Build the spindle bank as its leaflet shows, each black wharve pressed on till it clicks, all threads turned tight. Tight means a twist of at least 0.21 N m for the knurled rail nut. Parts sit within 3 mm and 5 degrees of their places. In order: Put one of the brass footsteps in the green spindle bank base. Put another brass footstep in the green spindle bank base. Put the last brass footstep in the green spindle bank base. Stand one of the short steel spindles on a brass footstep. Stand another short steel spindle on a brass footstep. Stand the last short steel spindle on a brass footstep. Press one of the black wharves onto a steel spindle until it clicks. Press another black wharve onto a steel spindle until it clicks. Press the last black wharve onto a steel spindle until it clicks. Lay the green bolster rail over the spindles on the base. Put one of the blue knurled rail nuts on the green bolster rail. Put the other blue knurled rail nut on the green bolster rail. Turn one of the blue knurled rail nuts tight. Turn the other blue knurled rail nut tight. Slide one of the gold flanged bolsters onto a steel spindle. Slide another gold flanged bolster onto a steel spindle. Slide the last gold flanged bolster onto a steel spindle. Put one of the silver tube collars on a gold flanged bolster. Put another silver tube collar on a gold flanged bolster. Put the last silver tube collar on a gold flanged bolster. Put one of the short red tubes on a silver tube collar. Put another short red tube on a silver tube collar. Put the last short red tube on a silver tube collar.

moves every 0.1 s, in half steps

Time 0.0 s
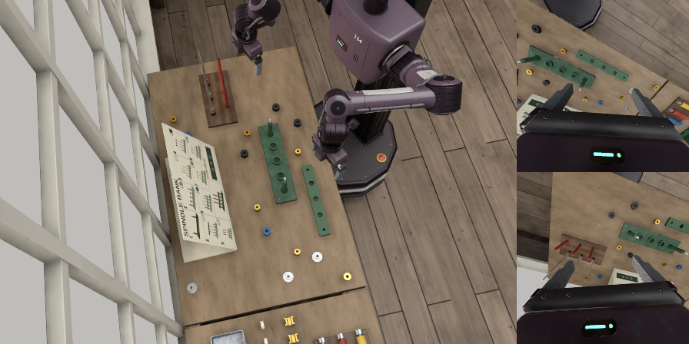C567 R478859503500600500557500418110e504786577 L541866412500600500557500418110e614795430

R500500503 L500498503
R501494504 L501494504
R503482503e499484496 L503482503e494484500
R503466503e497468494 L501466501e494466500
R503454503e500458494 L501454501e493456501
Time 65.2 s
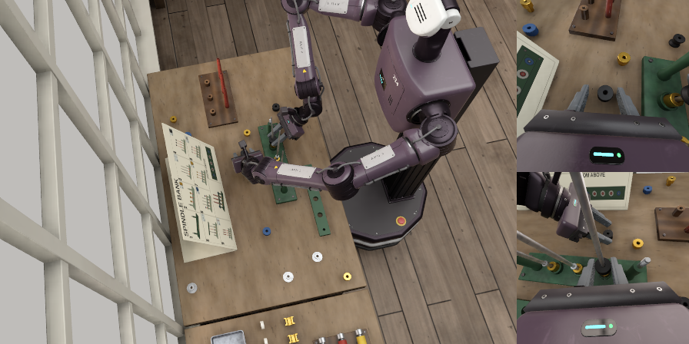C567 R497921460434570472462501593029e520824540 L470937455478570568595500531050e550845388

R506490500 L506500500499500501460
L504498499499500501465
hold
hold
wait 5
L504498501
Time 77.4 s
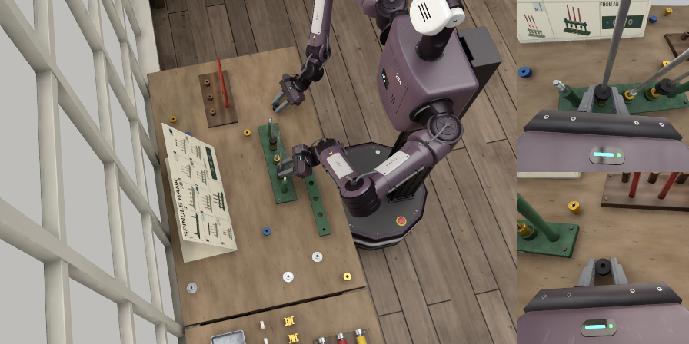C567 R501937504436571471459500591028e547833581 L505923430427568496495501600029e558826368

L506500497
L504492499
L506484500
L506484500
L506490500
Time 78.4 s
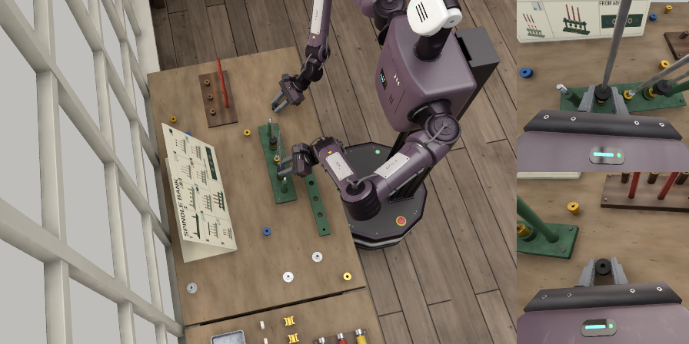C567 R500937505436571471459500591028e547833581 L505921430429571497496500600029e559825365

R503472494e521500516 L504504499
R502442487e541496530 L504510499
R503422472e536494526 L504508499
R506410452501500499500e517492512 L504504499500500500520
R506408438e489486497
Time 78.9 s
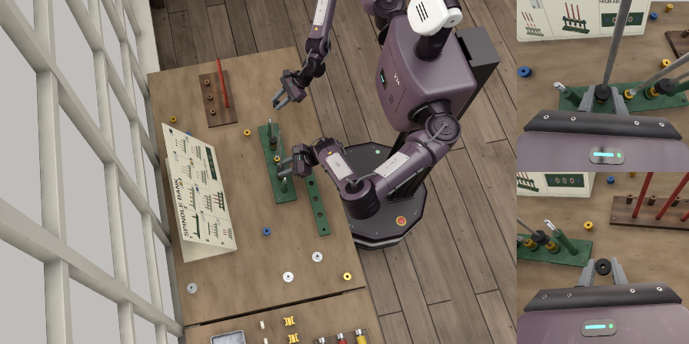C567 R501919497436572472459499591028e554832587 L505922430429570497496500600029e559826366

R508410431500500497500 L504502499
R512416429
R516418428501500499500
R518420427
R519422425501500499500e402480394
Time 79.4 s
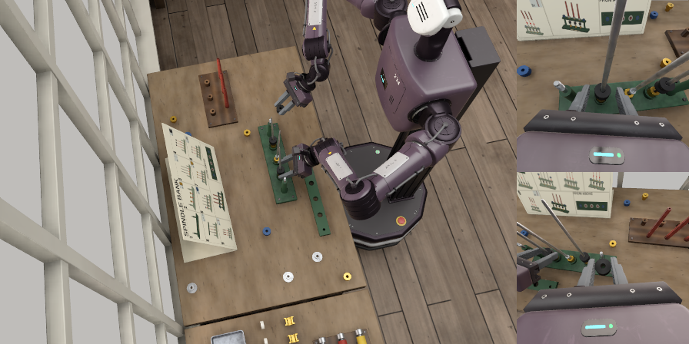C567 R504896477437572471458500591028e539829575 L505923430429571497496500600049e559826366

R522424422e407464373
R524426421e417434360 L507498499
R525428420503504500500e440398352 L530494499e503498497
R526432421501506501500e469382357 L554490501500502500500e504490493
R523444435e499394390 L558492499500514503500
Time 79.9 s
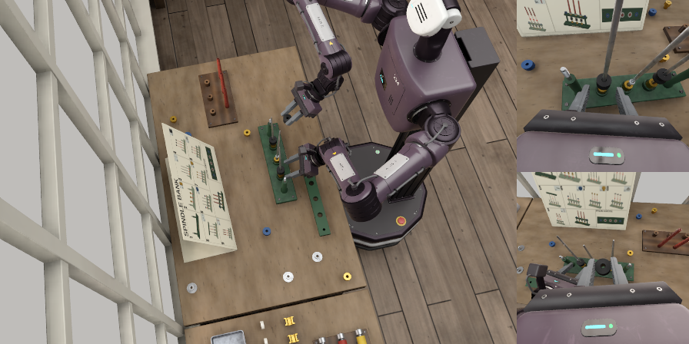C567 R509878458436572472460500592028e521807538 L511922430429571498497500600049e560825365

R518460452500504503500e511420425 L551498495499526504500e496434504
R510476473e512452458 L537500492500526503500e530478468
R504488487e506478483 L523502489500522503500e565532432
R503492492e504488493 L516502487501518504500e572546433
R504492493499500501500e504488493 L516502485501520504514e566536447
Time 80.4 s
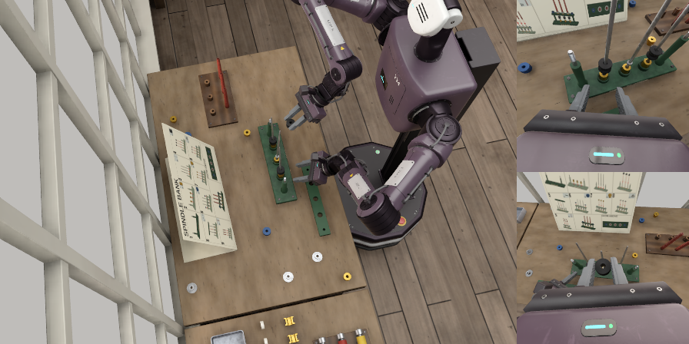C567 R512872449435571474462499592028e524794526 L520922427428568514519500598049e570823355

R504494496e506488492 L521504482501528504500e576528446
R504494499e507484496 L529504478501534507500e590520446
R504496499e507484496 L530506474503536506500e594510453
Re506486497 L529506472501538504500e587500463
L524506473500540503500e580496473
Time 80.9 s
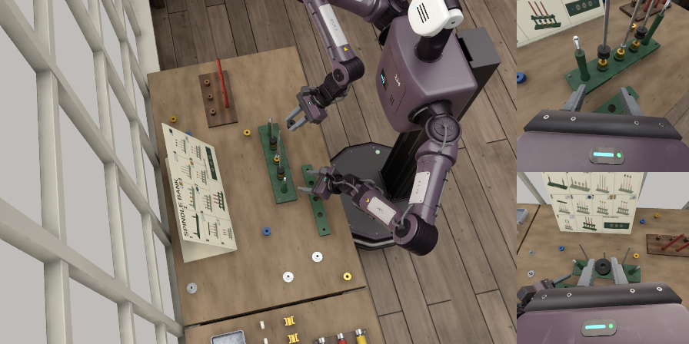C567 R512871448435571473462499592028e526789524 L527924420433565535546500589063e593827342

L523506475501540501500e571498481
L522506476501538499500e562500487
L520504478500538500500e547504494
L519504479500538500500e528504498
L517504480500538500500e514506500
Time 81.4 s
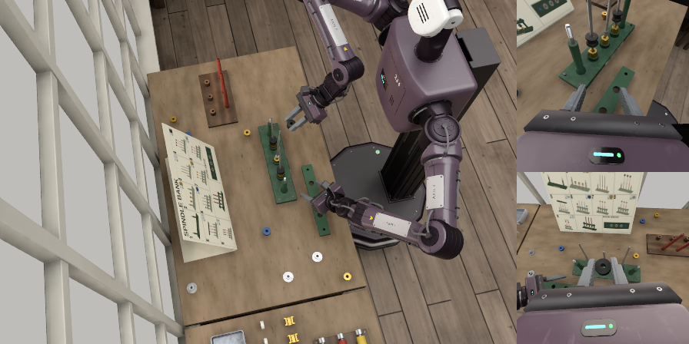C567 R512871448435571473462499592028e526789524 L532926412451564559577500563063e609827339

L516504482499538499500e506506500
L516504482499538499500e496508501
L519504479500538500500e493508501
L522506476500536500500e486508503
L519506476500530500500
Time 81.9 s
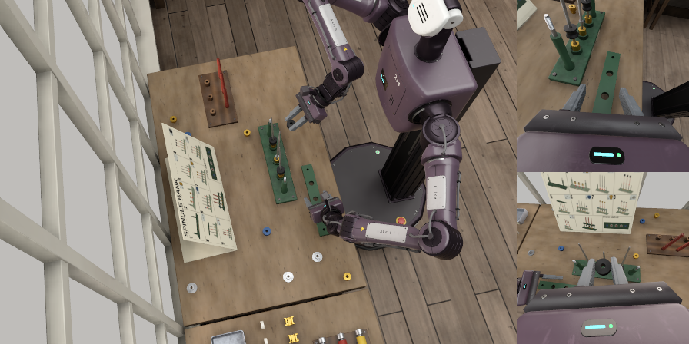C567 R512871448435571473462499592028e526789524 L537927406473565571593500536063e610829339

R503498503 L516506479500524500500
L511504486500516500500
L509502492500510500500
L507502496499506499500
L506500497
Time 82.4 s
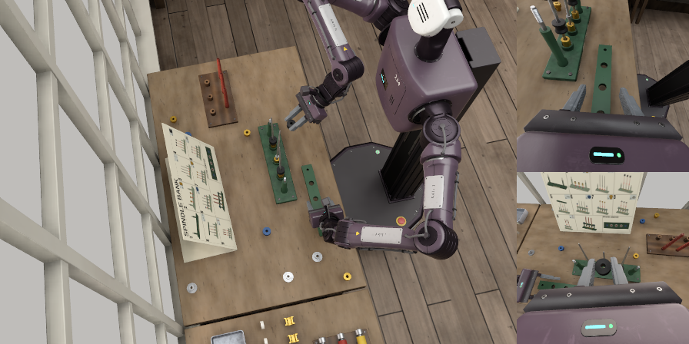C567 R512871449435571473462499592028e526789524 L539929402484565574598500522063e607829339

hold
hold
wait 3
R504498504 L500498506
hold
R504498504
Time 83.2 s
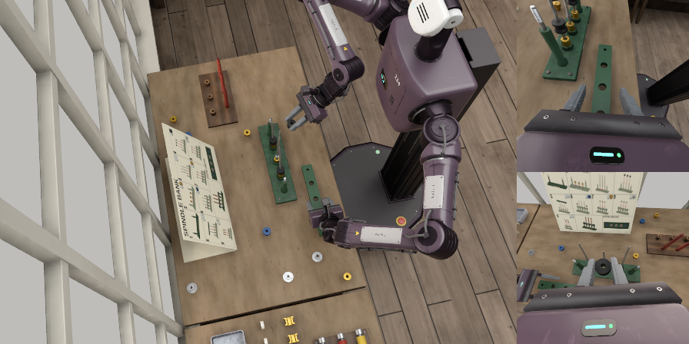C567 R512871449435571473462499592028e526789524 L539929402484565574598500522063e607829339

hold
hold
R489498500499502501500e506492500 L501514501500502500500
R476500495e513480499 L501530501
R469500491e516476499 L501538501
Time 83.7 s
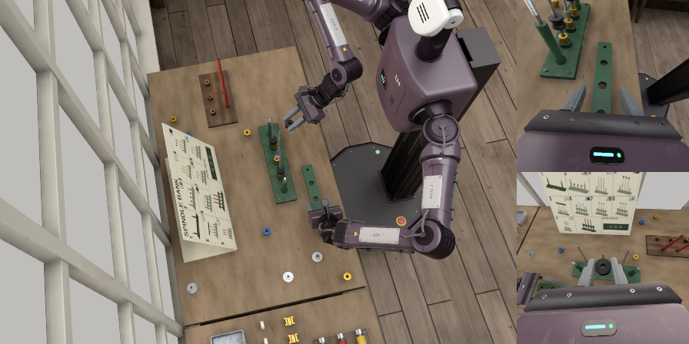C567 R510871448434570474463500593028e527786524 L539932402484565575598500521063e605830340

R468500490e513480499 L500534503499500501460
R475502491e504492499 L503524503499500501460
R483500494 L501512501499500501460
R490500498
R496500501 L501498501500500500460
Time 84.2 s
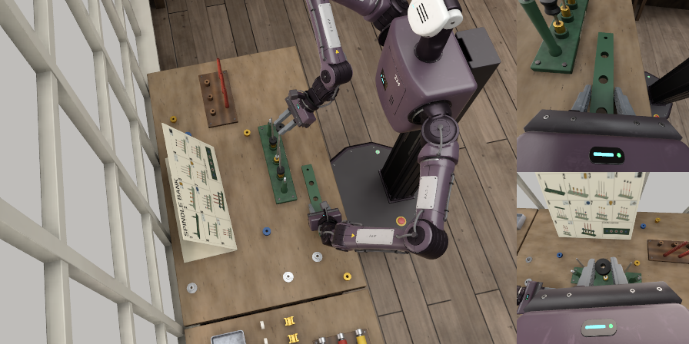C567 R503872446434570474462500593028e529784524 L539938402484565574598500521043e602833340

R500504503 L501498501500500500460
R503508503
R503516503
R501524501
R500544500
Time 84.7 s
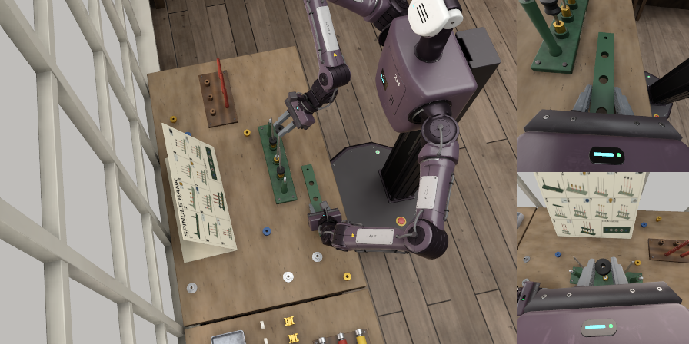C567 R502876446434570474462500593028e527786522 L539938402484565574598500521040e602833341

R500564500
R499576501
R499580501e483546472
R500582500e486546469
R500582500
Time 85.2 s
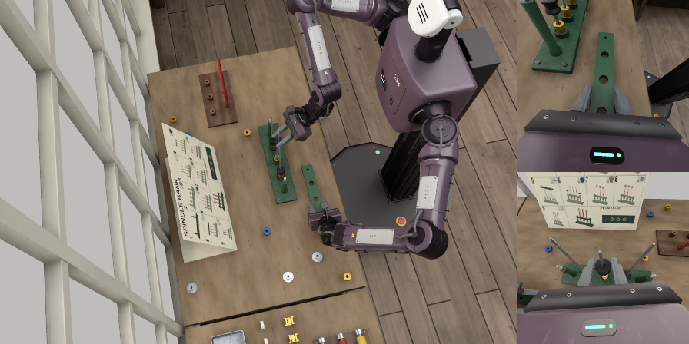C567 R502897445434570474462500593028e523798515 L539938402484565574598500521040e602833340

R500582500
R499580501
R499572501
R501560501e490558501
R501540501
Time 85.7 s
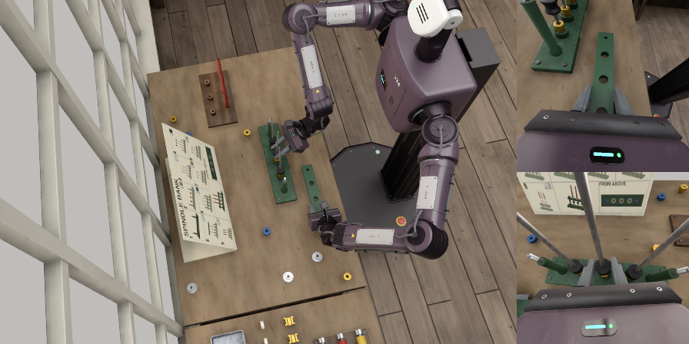C567 R501916444434570474462499593028e520813511 L539938402484565574598500521040e602833340

R500522503
R503510503e499512501
R504506501e496518507
R501508501e497520511
R500512503e498520510
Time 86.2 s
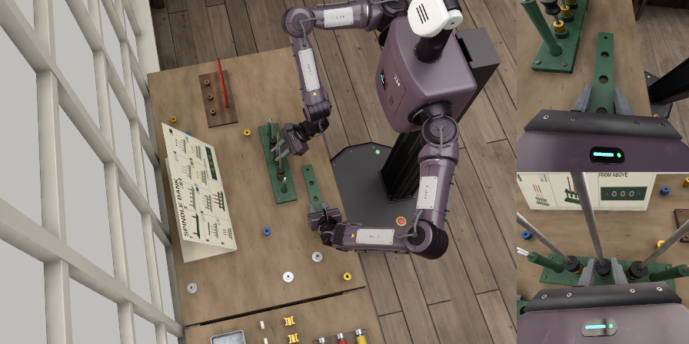C567 R501922444434570474462500593028e519819513 L539938402484565574598500521040e602833340

R503522503
R503530503
R504534504
R504536504
hold
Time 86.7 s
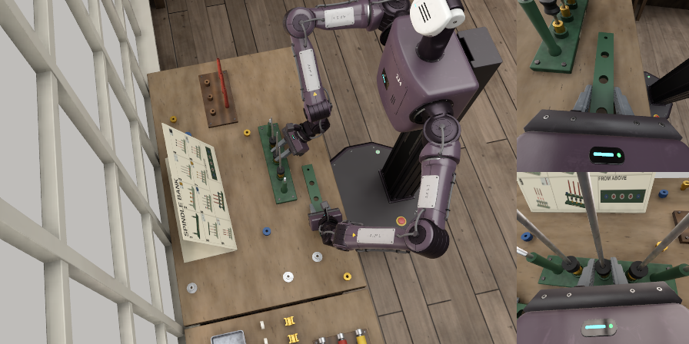C567 R500922444431568473463499593028e519821513 L540938402484565574598500521040e601833341

hold
hold
hold
L494498500
hold
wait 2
